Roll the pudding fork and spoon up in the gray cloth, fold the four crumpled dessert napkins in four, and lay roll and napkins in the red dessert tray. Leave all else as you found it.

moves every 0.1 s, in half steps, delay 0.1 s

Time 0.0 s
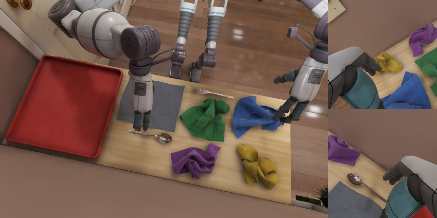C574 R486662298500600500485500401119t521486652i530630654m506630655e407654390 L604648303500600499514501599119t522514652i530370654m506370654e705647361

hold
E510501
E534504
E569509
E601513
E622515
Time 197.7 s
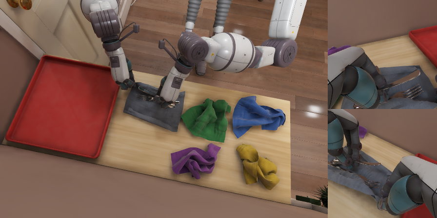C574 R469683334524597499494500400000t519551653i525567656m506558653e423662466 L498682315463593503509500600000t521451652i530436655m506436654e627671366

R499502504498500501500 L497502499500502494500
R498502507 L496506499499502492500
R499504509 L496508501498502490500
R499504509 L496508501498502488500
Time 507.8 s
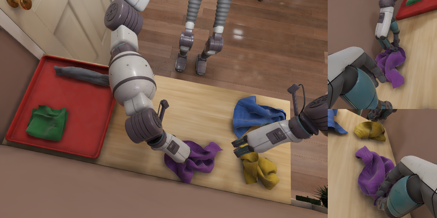C574 R513683262500600500579500438000t523553650i531570654m506563651e463646382 L575661268500600500587500549044t521474653i530410655m506410654e683600353

R496494506502508499500t503525488
Ri501478491
hold
Rt504526488
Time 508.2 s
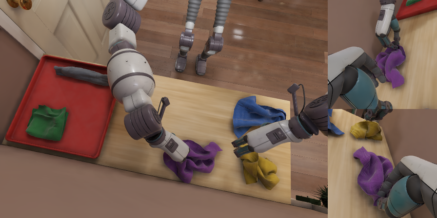C574 R513682263500600501576500435000t522554650i531570654m506561651e461646383 L576661268500600500587500549044t521474653i530410655m506410654e683600353

hold
Rm500496499
hold
hold
R501498502t504522490i494479491m501496498
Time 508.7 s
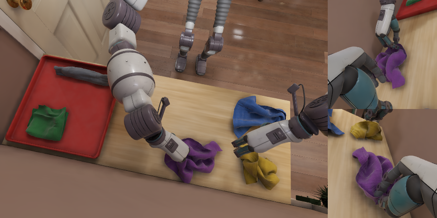C574 R513682263500600501576500435000t521558649i535568654m506561651e462646383 L575661268500600500587500549044t521474653i530410655m506410654e683600353

R499490504498502501500 L499500503501498504500
R500482506498504501500 L497498503505496507500
R499474509499506498500t504523489i494478490m501495498 L496498506505494509500
R502468512499506498500 L494496507507492508500
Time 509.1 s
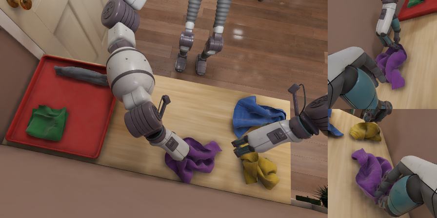C574 R513679264500600500575500434000t521558650i534568655m506561652e460646384 L575660268496600502586502551044t521474653i530410655m506410654e684601353

R500464513499506496500 L493498509508492510500
R503462514497506497500i496477490m500494497 L491496510509492512500
R501460515497508497500 L493496511509492514500
R503458514497508499500i496476489e478488510 L493496511509490514500
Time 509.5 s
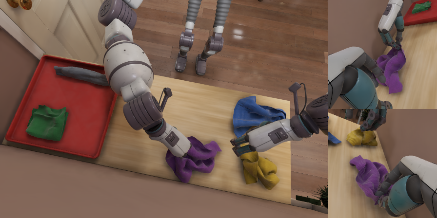C574 R513672266502600498572497431000t521558650i534569655m506561652e457646386 L573660270489599507583505556044t521474653i530410655m506410654e685602354

R503454514499508496500t504524488 L493496511509490514500
R504454516499508496500i493478490 L491496512512490515500
R502456516499508496500i491483492m501494497 L491496512513490517500
R502456516497508499500 L490496512513488517500
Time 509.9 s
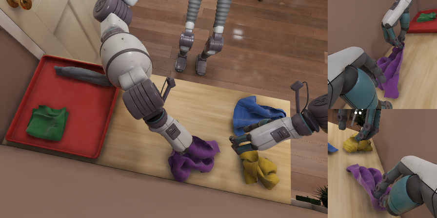C574 R514663269504600497568495427000t519561649i533565654m505562652e453644388 L571659273479597513578509562044t521474653i530410655m506410654e687604356

R502456516497510499500t507520490i496479490 L490496512513488517500
R502456518497510499500i493480491m501492496 L490496514513488517500
R502460516497510499500 L490496514513486519500e514510510
R504460516497510499500t504520490i490485493 L488496515513486519500
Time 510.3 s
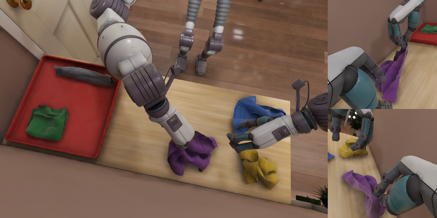C574 R514654273504600494563493422000t521562648i538562653m506563653e450643390 L568657276466592519571512569044t521474653i530410655m506410654e690608358

R504462516497510499500i491484492 L488498515513486519500
R502464516496510501500i493482491 L488496515514488520500
R499464520496512501500i496478489m502490495 L491496516514486520500
R497464522496512501500 L489496517514486520500
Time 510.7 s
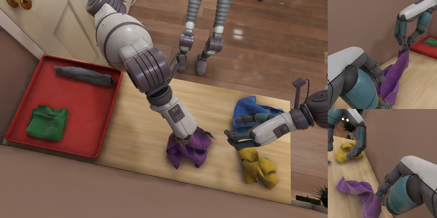C574 R515647276504600491557491418000t517563648i530568655m504565654e448641391 L566656279452585523563514577044t521474653i530410655m506410654e693610360

R496460523496512501500i499475489 L487496517513486519500
R496460523496514501500 L487496516513488519500
R494460524496514501500 L487498517516488520500
R494462524497516503500 L489500517516486520500e513512512
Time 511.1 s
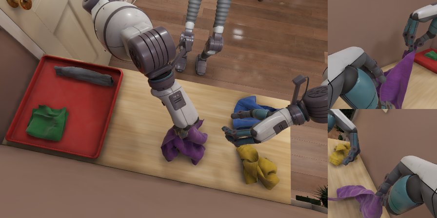C574 R514639280502599488549489413000t518563648i532568655m505565654e444640393 L562655282439575526553514583044t521474653i530410655m506410654e696614363

R494460524497516503500t507520490 L488498515514486520500e516506513
R492460524495516504500 L487496517513486519500e513508512
R488462526494516502500 L489498517513486519500e510512511
R490464525494516502500 L489496517513488519500
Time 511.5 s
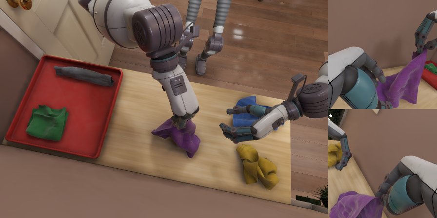C574 R512631285498599485539487409000t518562648i532568655m505565654e441637395 L560654286427564526543512589044t521475653i530410655m506410654e699616365

R490464525497514503500 L488498515513488517500
R492464524497514503500 L488498515513488517500
R490466525497516503500 L490498514513488517500
R489468523495516504500e487482505 L490500514512490515500
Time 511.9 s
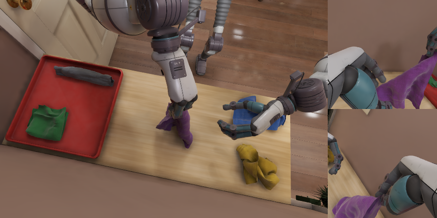C574 R510624290495598482529484406000t518562648i532569656m505565654e439635396 L557653288418552525534509594044t521475653i530410655m506410654e701617367

R491468522495514504500 L488498515510490516500
R490470521497512503500 L490498512509490514500
R492474520496512501500 L491500512509490514500
R491476516496512501500 L493498509509492512500
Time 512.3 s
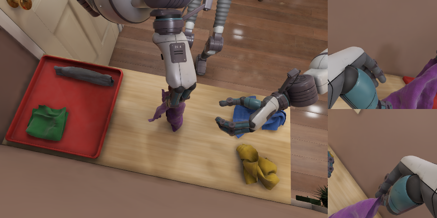C574 R508617295491598480521482404000t519562648i532569656m505564654e437632397 L555652291412542522527505596044t521475653i530410655m506410654e702617369

R493478515499510503500 L491500512508492510500
R494480513499508503500 L493498511508492510500
R496482512498508501500 L495498508507494508500
R497488510498506501500 L496502508507496506500
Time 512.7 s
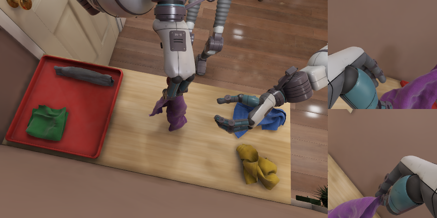C574 R506613297489597478514480403000t519562648i532569656m505564654e436629397 L553651293408533519521502598044t521475653i530410655m506410654e702612367

R498492505
L498500501501498502500
hold
hold
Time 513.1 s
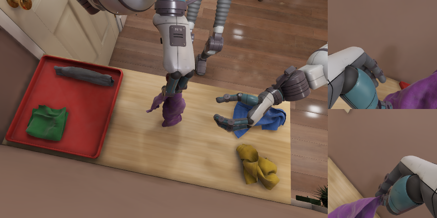C574 R506612298488597478512479403000t519562649i532569656m505564654e436629397 L552651294407531518519500598044t521475653i530410655m506410654e702608366

hold
hold
hold
hold
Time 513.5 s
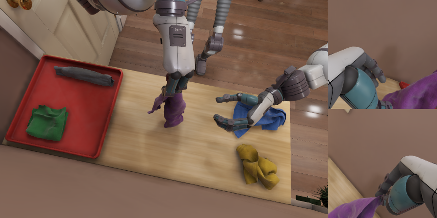C574 R506612298488597478512480403000t519562649i532569656m505564654e436629397 L552651294407531518519500598044t521475653i530410655m506410654e702607366

hold
hold
hold
hold
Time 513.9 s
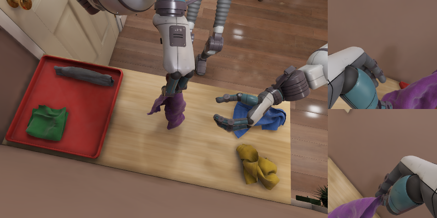C574 R506612298488597478512480403000t519562648i532569656m505564654e436629397 L552651294407531518519500598044t521475653i530410655m506410654e702607366

hold
hold
hold
hold
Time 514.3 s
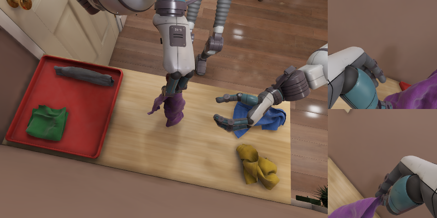C574 R506612298488597478512480403000t519562648i532569656m505564654e436629397 L552651294407531518519500598044t521475653i530410655m506410654e702607366

hold
hold
hold
hold
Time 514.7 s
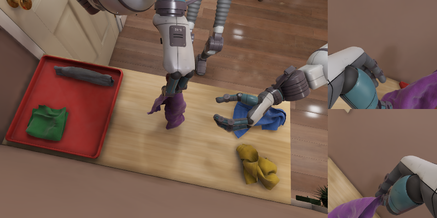C574 R506612298488597478512480403000t519562648i532569656m505564654e436629397 L552651294407531518519500598044t521475653i530410655m506410654e702607366

hold
hold
hold
hold
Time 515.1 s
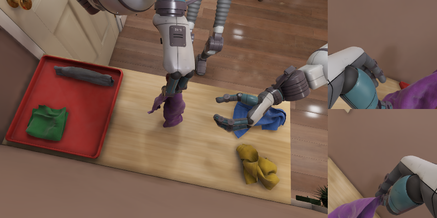C574 R506612298488597478512480403000t519562648i532569656m505564654e436629397 L552651294407531518519500598044t521475653i530410655m506410654e702607366

hold
hold
hold
hold
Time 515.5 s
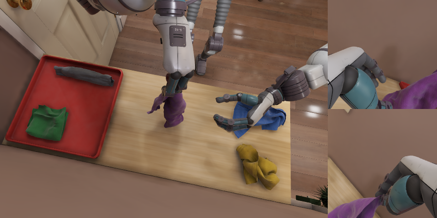C574 R506612298488597478512480403000t519562648i532569656m505564654e436629397 L552651294407531518519500598044t521475653i530410655m506410654e702607366

hold
hold
hold
hold
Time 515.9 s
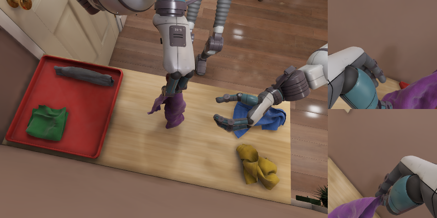C574 R506612298488597478512480403000t519562648i532569656m505564654e436629397 L552651294407531518519500598044t521475653i530410655m506410654e702607366

hold
hold
hold
hold
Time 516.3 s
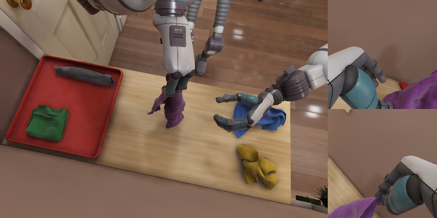C574 R506612298488597478512480403000t519562648i532569656m505564654e436629397 L552651294407531518519500598044t521475653i530410655m506410654e702607366

hold
hold
hold
hold
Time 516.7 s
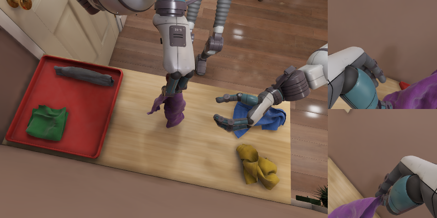C574 R506612298488597478512480403000t519562648i532569656m505564654e436629397 L552651294407531518519500598044t521475653i530410655m506410654e702607366

hold
hold
hold
hold
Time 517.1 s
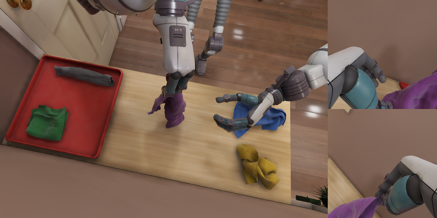C574 R506612298488597478512480403000t519562648i532569656m505564654e436629397 L552651294407531518519500598044t521475653i530410655m506410654e702607366

hold
hold
hold
hold
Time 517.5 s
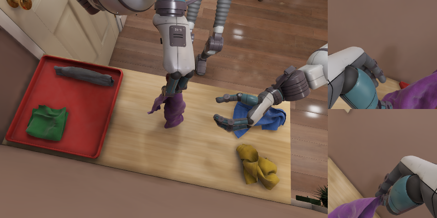C574 R506612298488597478512480403000t519562649i532569656m505564654e436629397 L552651294407531518519500598044t521475653i530410655m506410654e702607366

hold
hold
hold
hold
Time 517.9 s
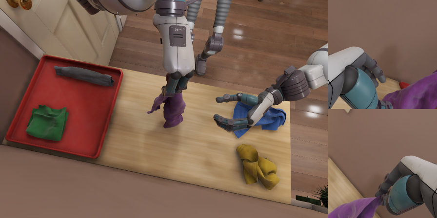C574 R506612298488597478512480403000t519562648i532569656m505564654e436629397 L552651294407531518519500598044t521475653i530410655m506410654e702607366

R497500499497506499500 L496500501
R495500498497510497500 L494500502500498500500
R493500498499514496500 L491500503500496500500
R492498496498514494500 L491500503500494500500
R492498496498518494500 L489504506500494500500
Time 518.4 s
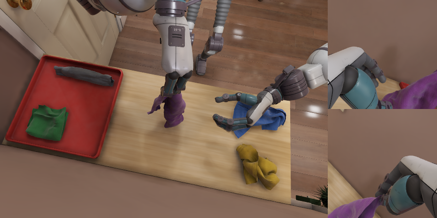C574 R505612298489597478506478403000t519562649i532569656m505564654e436629397 L552651294406530517518500598044t521475653i530410655m506410654e700601364

R490500497498520494500 L489502504502494499500
R490498497495520493500 L487502505501492497500
R490498495495522493500 L487502505499492498500
R487498494495524493500 L486504507499492498500
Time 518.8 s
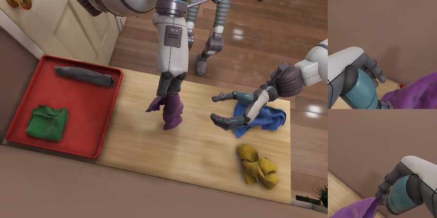C574 R503611297490597477493476403000t519562649i532569656m505564654e437630396 L549652295406530513513500599044t521475653i530410655m506410654e695590360

R487498494497524491500 L484504508500492500500
R488498496497526491500e504500494 L483502506500492500500
R487498494497526491500 L483504506500490500500
R485498495495528491500 L481502507500490500500
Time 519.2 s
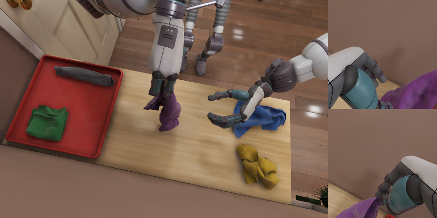C574 R501611296493597476475475406000t519562649i532569656m505564654e439631395 L546652296405530507507500600044t521475653i530410655m506410654e689583357

R485500495495528491500 L482502509499490498500
R485500495495528491500 L481504507501490497500
R487498494497528491500 L482504509502490499500
R487498494497530491500 L481504507500490500500
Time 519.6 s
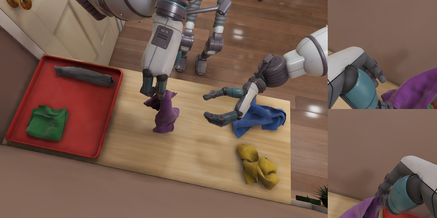C574 R498611295494596474456474414000t519562649i532570656m505564654e441632393 L543653297405531500500500600044t521475653i530410655m506410654e683578354

R485498495495530491500 L481504507500490500500
R485496495495528491500 L481504507500490500500
R485498495497528491500 L482504509500490500500
R487498494497528491500t506521489e512494487 L482504509499490498500
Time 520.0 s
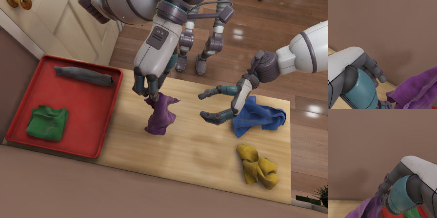C574 R495610294496596472438476426000t519562649i532570656m505564654e444634390 L539654298405531494493500600044t521475653i530410655m506410654e677576351

R487498494495528491500e497476492 L483502506499492498500
R487496494495526493500e475446501 L483502506500492500500
R488500496497526492500e462424506 L484504508500492500500
R488498496497524492500e463416505 L484502508500492500500
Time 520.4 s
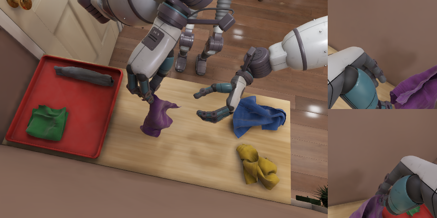C574 R493610293497595470423478440000t519562649i531570656m506564654e443629389 L536654299406531488487500599044t521475653i530410655m506410654e671574349

R488498496497522491500e467424508 L486502507500492500500e482508492
R488496496497520491500e473432508 L485502506500492500500e489516493
R490496495497520492500m501490495e481438505 L487502505500492500500e493520494
R492498496498518494500e488448502 L489504504500494500500e489514493
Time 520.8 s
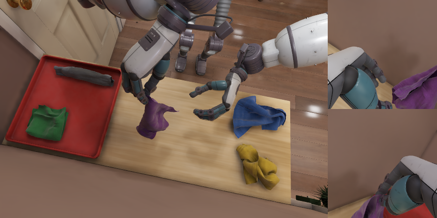C574 R490610292497595468413482453000t519561649i531570656m506563654e437613390 L532655300407531482481500598044t521475653i530410655m506410654e668575347

R493500498498516494500e489456504 L489502504500494500500e483502494
R493500498498514494500t506522489e492464503 L489502504e459470492
R493500498498512494500e496470501 L491502503500496500500e440444494
Le451452494
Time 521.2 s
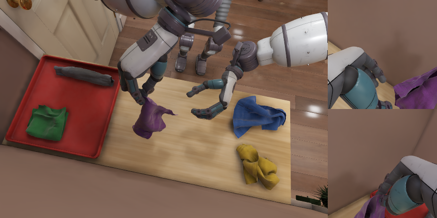C574 R489610291497594466408484464000t519561649i531570656m505563654e435604391 L530655301407531479478500597044t521475653i530410655m506410654e663575346

hold
R502498499 L502500499
hold
hold
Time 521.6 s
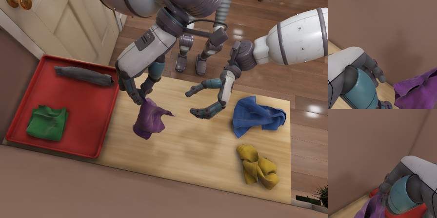C574 R488610291498594466407486467000t519561649i531570656m505563654e434602391 L529655301408531478477500597044t521475653i530410655m506410654e657569345

hold
hold
R498500501 L498498501e483482500
hold
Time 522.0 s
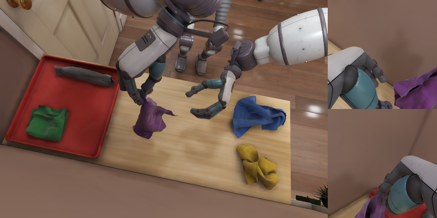C574 R488609291498594466407486467000t519561649i531570656m505563654e435602391 L530655301408531478476500597044t521475653i530410655m506410654e657569345

hold
hold
hold
R500500500
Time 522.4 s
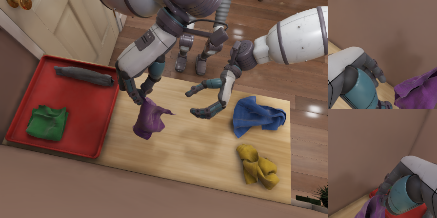C574 R488609291498594466407486467000t519561649i531570656m505563654e434602391 L529655301408531478477500597044t521475653i530410655m506410654e655567345

hold
hold
hold
hold
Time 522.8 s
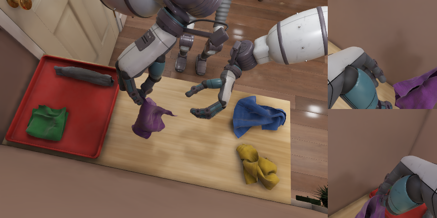C574 R488609291498594466407486467000t519561649i531570656m505563654e434602391 L529655301408531478477500597044t521475653i530410655m506410654e655567345

hold
hold
hold
hold
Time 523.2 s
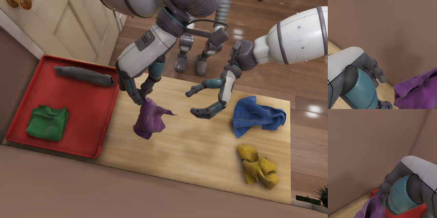C574 R488609291498594466407486467000t519561649i531570656m505563654e434602391 L529655301408531478477500597044t521475653i530410655m506410654e655567345

hold
hold
hold
hold
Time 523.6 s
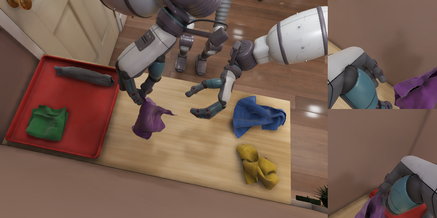C574 R488609291498594466407486467000t519561649i531570656m505563654e434602391 L529655301408531478477500597044t521475653i530410655m506410654e655567345

hold
hold
hold
hold
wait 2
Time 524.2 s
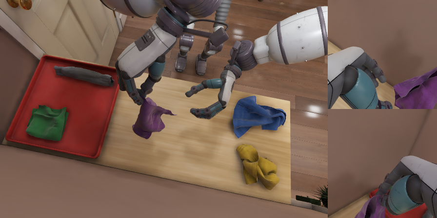C574 R488609291498594466407486467000t519561649i531570656m505563654e434602391 L529655301408531478477500597044t521475653i530410655m506410654e655567345

hold
hold
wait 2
L495500493501504502500t500499500i500501500e506510500
L490500484499508504500m500501500e523524500
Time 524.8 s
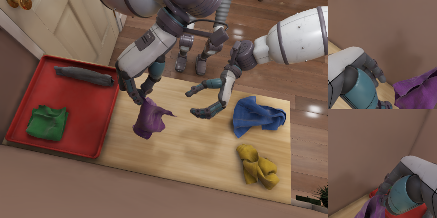C574 R488609291498594466407486467000t519561649i531570656m505563654e434602391 L529655301408531478477500597044t521475653i530410655m506410654e655567345

L489500476500514506500t501496500i500503500e532540501
L490498472498516507500t500499500i500501500e541550502
Re499496503 L490496467498518507500t501497500i500502500e546560504
L488498468499518509500t500500501i500501500m500501500e544570505
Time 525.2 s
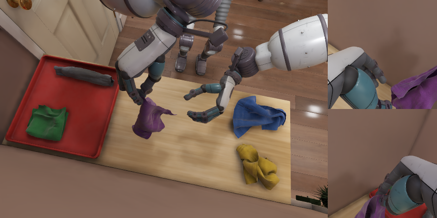C574 R488609291498594466407486467000t519561649i531570656m505563654e434602391 L527655297405528485484499599040t521472653i530412655m506411654e661573345

L486498469499518509500t500498500i500502500e531566504
L487498471498516507500t500499500i500501500
L485500476499512504500t500500499m500501500
L485500482499506504500t500501500i500499500
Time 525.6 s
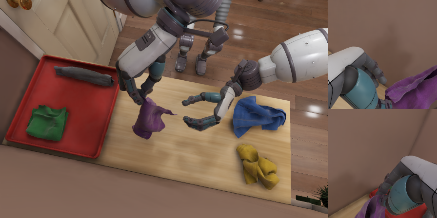C574 R488609291497594466407485467000t519561649i531570656m505563654e434602391 L524654292403523497497500600038t521471653i530414655m506412654e667585346

L481500488t500501500
L476502492
L469502496
L463506499
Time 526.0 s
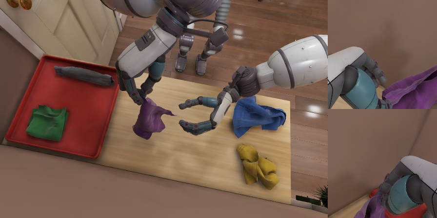C574 R488609291497594466407486467000t519561649i531570656m505563654e434602391 L521654289402521499499500600039t521472653i530413655m506412654e665589345

L463508499500500500500
L464508500
L470506500e471498491
L477504500e474496493
